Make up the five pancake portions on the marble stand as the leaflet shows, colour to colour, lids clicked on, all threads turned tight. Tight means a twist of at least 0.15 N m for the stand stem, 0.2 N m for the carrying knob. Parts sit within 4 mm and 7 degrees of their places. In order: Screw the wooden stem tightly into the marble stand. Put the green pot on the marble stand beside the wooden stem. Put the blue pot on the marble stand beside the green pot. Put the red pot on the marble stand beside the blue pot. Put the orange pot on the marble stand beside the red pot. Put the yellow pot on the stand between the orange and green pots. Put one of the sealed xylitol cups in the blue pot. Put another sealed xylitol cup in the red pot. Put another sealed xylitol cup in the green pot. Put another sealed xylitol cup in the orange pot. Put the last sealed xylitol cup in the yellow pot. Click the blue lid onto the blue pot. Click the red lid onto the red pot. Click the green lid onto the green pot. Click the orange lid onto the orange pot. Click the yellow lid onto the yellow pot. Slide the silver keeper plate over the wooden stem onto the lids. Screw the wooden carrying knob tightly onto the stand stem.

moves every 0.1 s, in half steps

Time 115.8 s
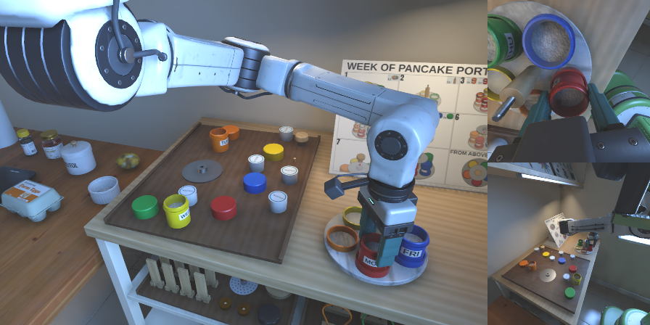C533 R555621360500600500516500401056e498552419

hold
hold
hold
hold
R500496500
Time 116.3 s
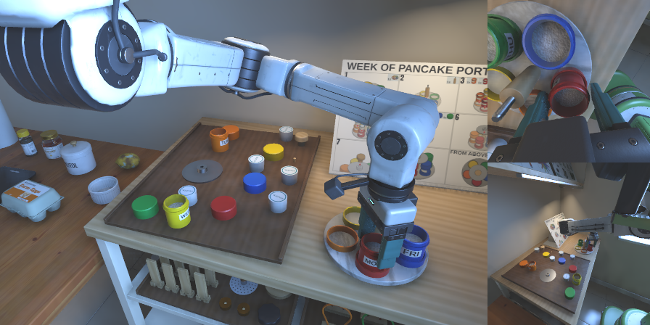C533 R555622360500600500516500401064e498552419

R500488500
R500470500
R500446500
R500428500e509456508
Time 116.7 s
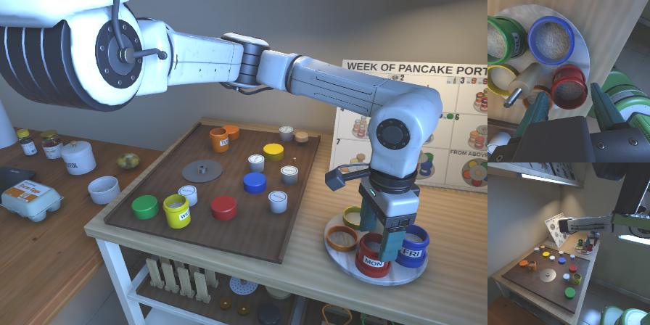C533 R555615360500600500516500401064e498549420

R498422503
R490434513500498500500
R477458530500494500500
R465480551502492501500
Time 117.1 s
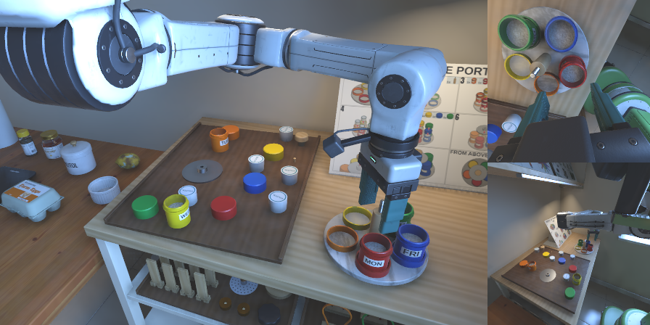C533 R554603362501600500517500401064e496541423

R453492570499488502500
R445498584499486502500e402492534
R439500589500484500500e393488531
R439500589500484500500
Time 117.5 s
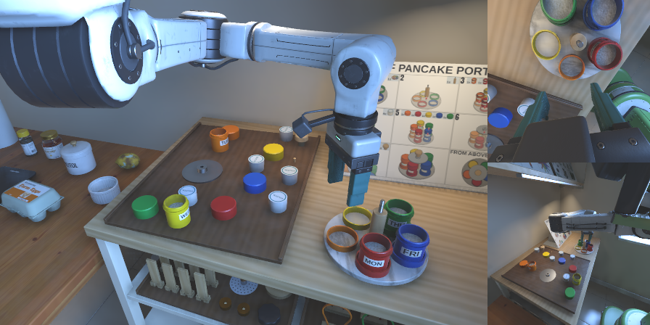C533 R544601378500600500525500403064e476539430

R439500589500484500500
R439500589502484501500
R439500589502484501500e400488503
R439500589500484500500e402488497
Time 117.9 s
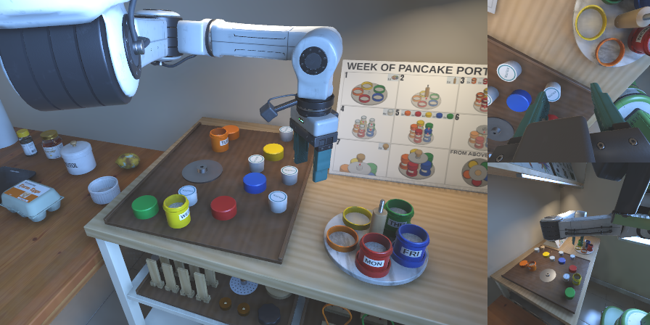C533 R529601399500600500538500408064e453538432

R439498589500484500500e406486493
R439498589502484501500
R441498590502484501500
R441500590500484500500
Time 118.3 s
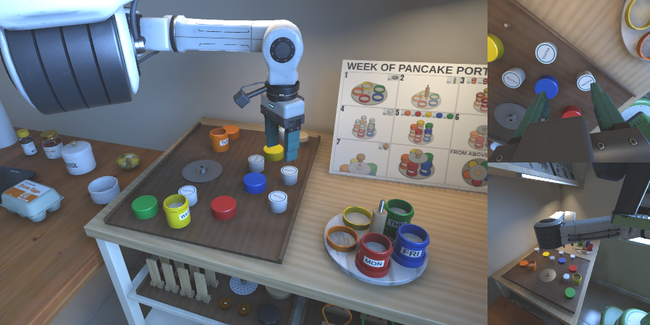C533 R516601418500600500549500413064e435536430

R439500589500484500500
R439500589500484500500e443486482
R438500591500484500500
R438500591502484501500
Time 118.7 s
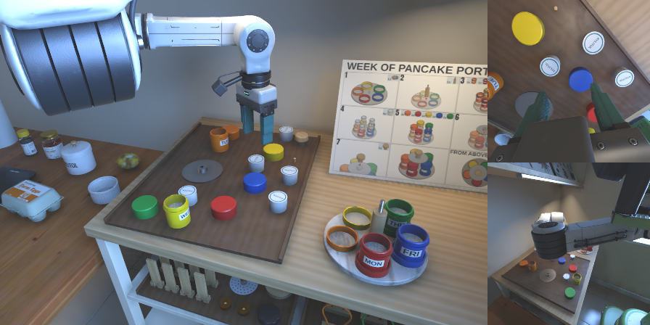C533 R503601438500600500559499419064e422534426

R439500589502482501500
R440506588500484500500
R440518588500484500500e478502489
R443532587502484501500
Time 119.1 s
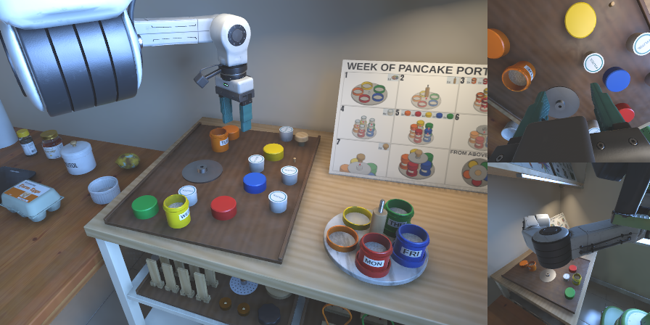C533 R490603457500600499568499427064e416535423

R445544584502486501500
R448548574500486500500
R455540564502488501500
R469526547502492501500
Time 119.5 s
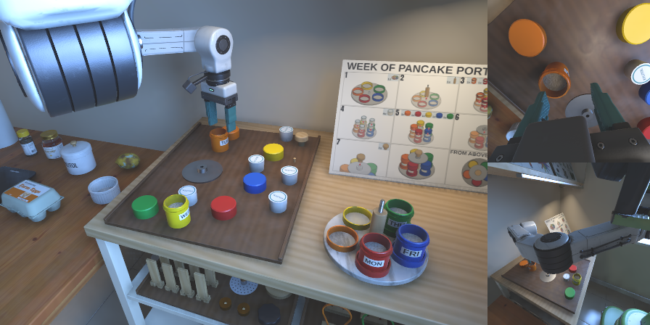C533 R479612473500600499575500434064e416540422

R483512527
R493504512501498498500
hold
hold
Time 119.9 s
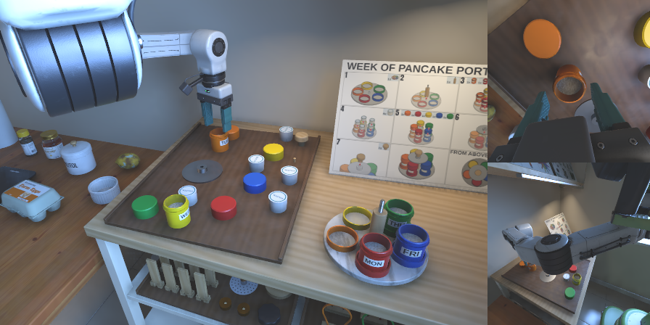C533 R477614477501600500577499436064e416541422

hold
hold
hold
R501500498
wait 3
R500508500500500500506
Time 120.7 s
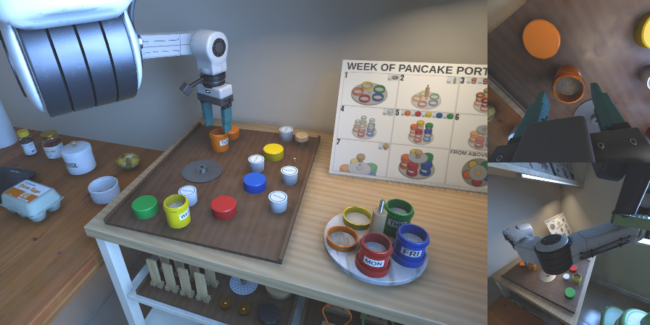C533 R477614477500600500576500436064e416541422

R501516498
R501526498e504508500
R500532500
R500530500
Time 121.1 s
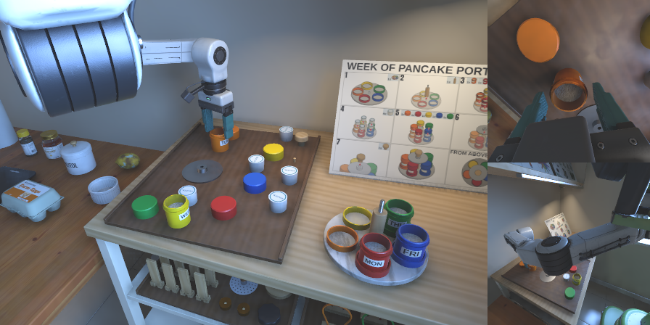C533 R477620476500600500577499436070e417543422

R498524499
R500512500
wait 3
R500498500500500500480
hold
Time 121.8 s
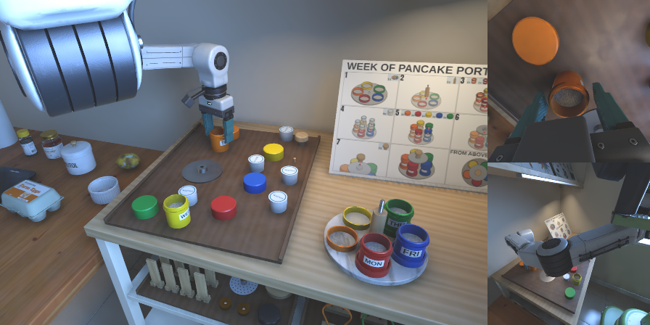C533 R477622476500600500576500436070e418545422

hold
hold
hold
hold
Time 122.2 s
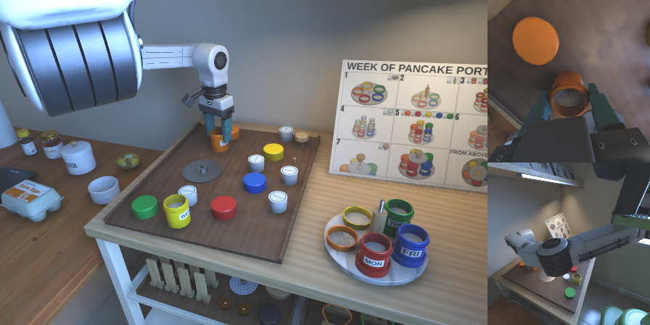C533 R477622477500600500576500436057e418545422

hold
hold
R498496499500500500493
R499490497502500501504
R504470493502502501500
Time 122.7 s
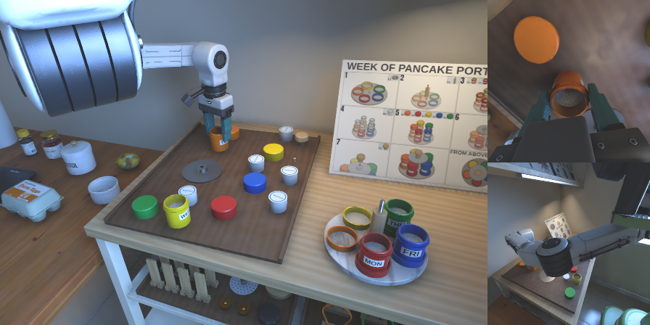C533 R477621476500600500576500435056e417545422

R511446486500504500500
R520432470498510499500e487462502
R533430450500518500500e489458503
R547444430499524502500e495464504
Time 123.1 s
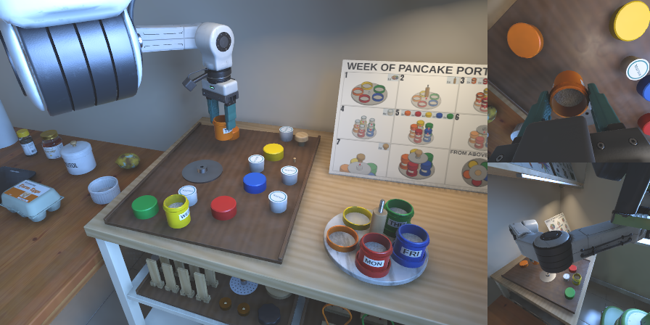C533 R483607468500600501570501428056e415537422

R556466419497526501500
R560486412498528499500
R561496411500530500500
R561500411500532500500e523498512
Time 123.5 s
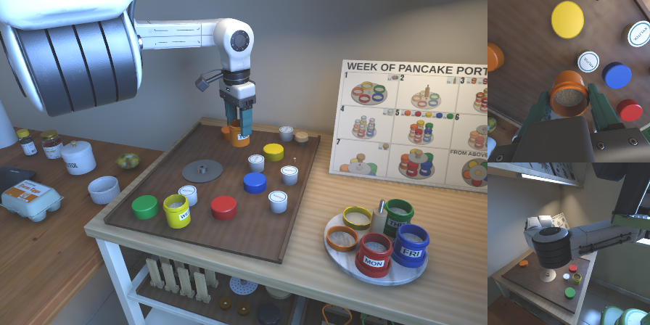C533 R495605450500600501553501415056e417536423

R561500411498530499500
R558498411498530499500
R560500412499530502500
R560500412499530502500
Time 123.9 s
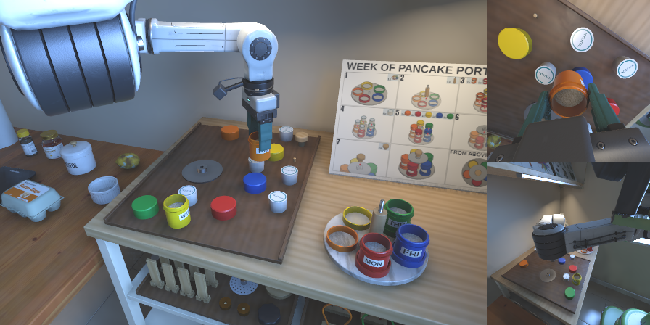C533 R508605431500600500533500406056e425536426

R561500411500530500500e559504519
R559498410498530499500e566498519
R560498412500530500500
R560500412500530500500
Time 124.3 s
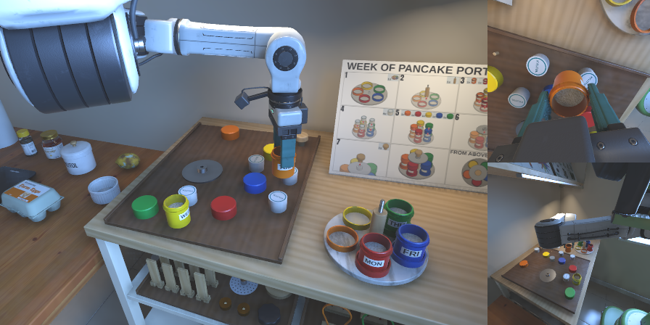C533 R521605412500600500511500401056e439537430

R561500411498530499500
R560498412498530499500
R560498412500530500500e596504504
R560500412500530500500e602502498
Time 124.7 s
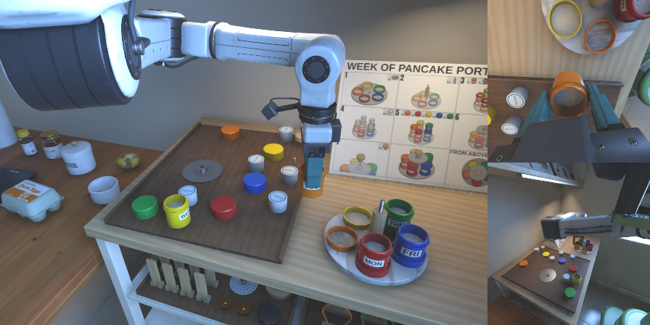C533 R533605393500600500489500401056e458539432

R560500412500528500500e603504492
R553498420498526499500e593506486
R545498434498522499500e577502485
R530500455500516500500e554502488
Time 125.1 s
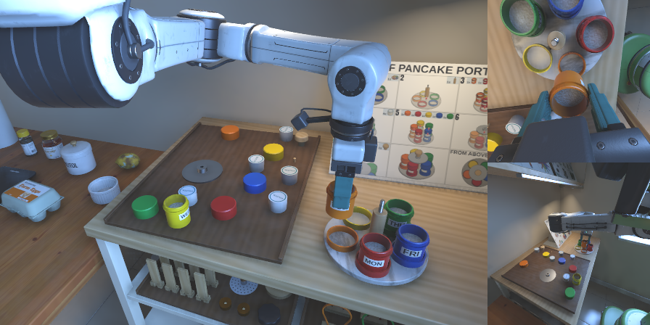C533 R544605378500600500471500404056e478539430

R517500475500508500500
R507498488501504498500
hold
R501500498500500500500
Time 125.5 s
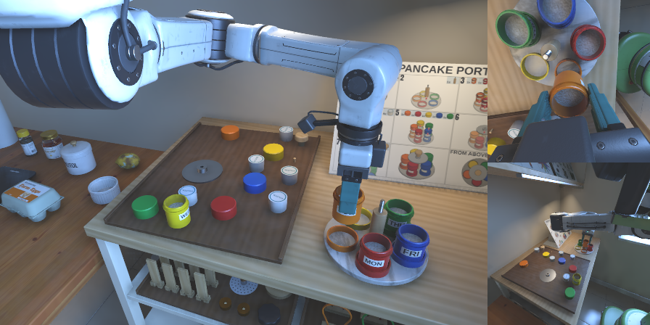C533 R545605375500600500469500405056e482540428

hold
hold
R498510499
R498526499
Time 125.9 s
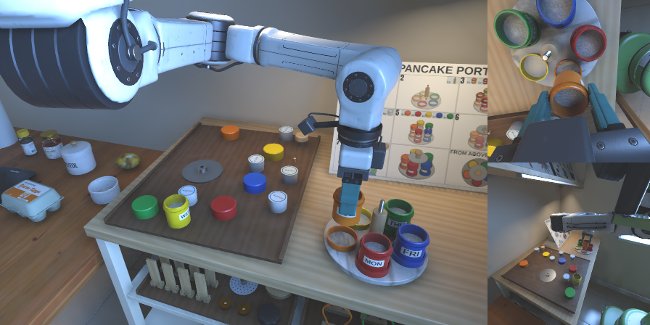C533 R545606375500600500469500405056e482540428

R500542500
R500548500
R500546500
R500536500
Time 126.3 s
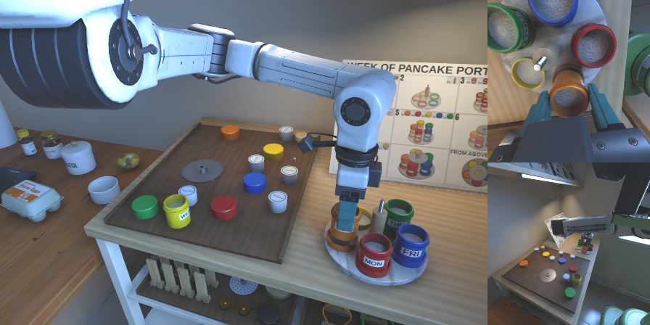C533 R545616376500600500469500405056e482546427

R500528500
R500522500
R500518500
R500516500e501502498
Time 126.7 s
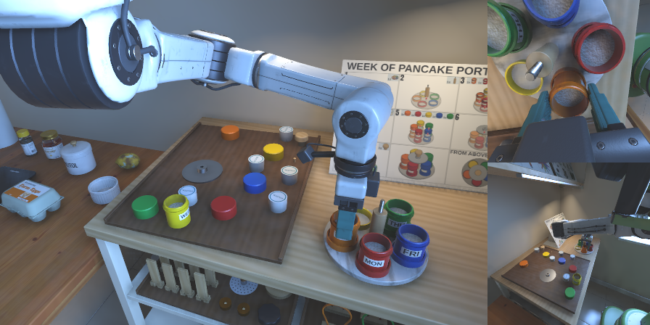C533 R545621376500600500469500405056e481549426

R500510500
R500504500
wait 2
R500502500500500500510
R500502500500500500508
hold
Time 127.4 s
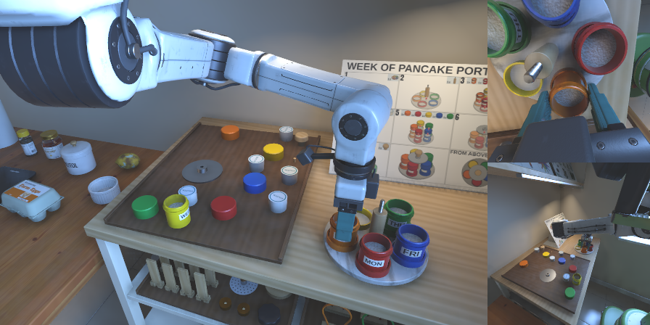C533 R545621376500600500469500405056e481549426

hold
hold
hold
R499494497
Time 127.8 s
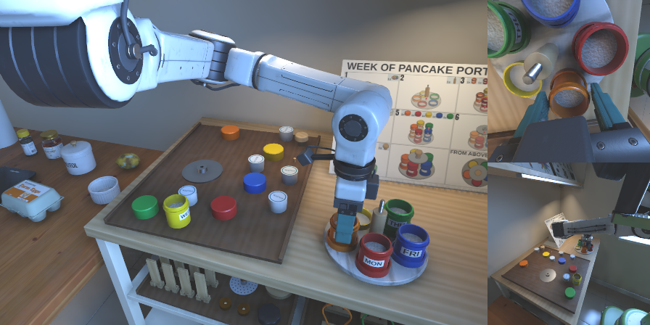C533 R545622376500600500469500405064e481549426

R498486499
R500468500
R500448500
R497442501
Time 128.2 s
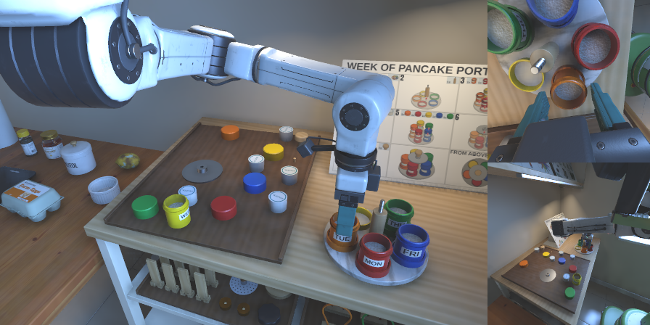C533 R545615376500600500469500405064e481546427

R489450503
R470470507500496500500e474476512
R443488513500492500500
R421496518500488500500
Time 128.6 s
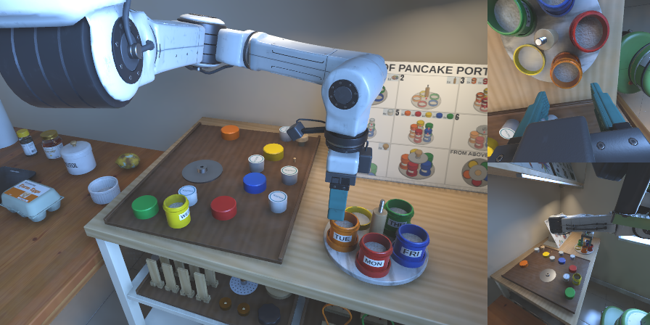C533 R539608377500600500472500404064e475541430

R405498522500484500500
R397500524500484500500
R392500524499484502500e380488502
R394500525501484503500
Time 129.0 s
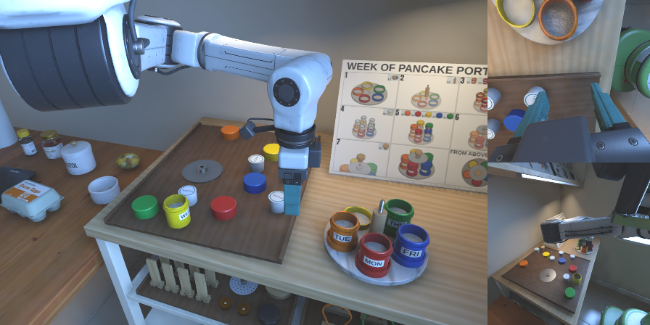C533 R518608382501600500483500401064e452541431

R392500524501484503500
R392500524500484500500
R392500524500484500500e359472459
R391500525499484502500e356470444
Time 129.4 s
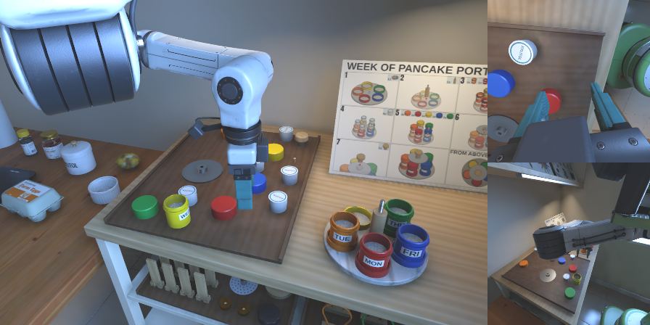C533 R495608387501600500495500400064e422537426

R394498525499484502500e352494420
R394502525500484500500e353512395
R395510523500484500500e362520377
R402520523502484501500e385518377
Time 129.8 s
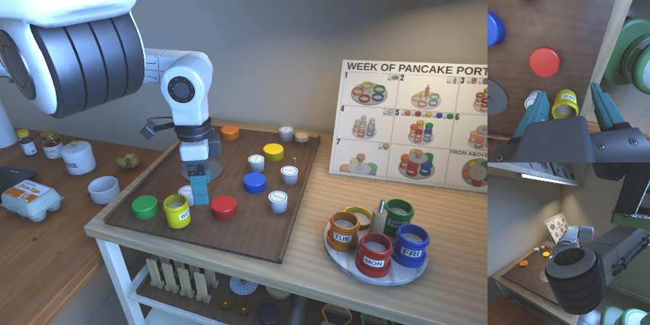C533 R475609392501600500505500400064e391537404

R419528519502488501500e418506397
R442524514499492502500
R465514507499494502500
R485504502
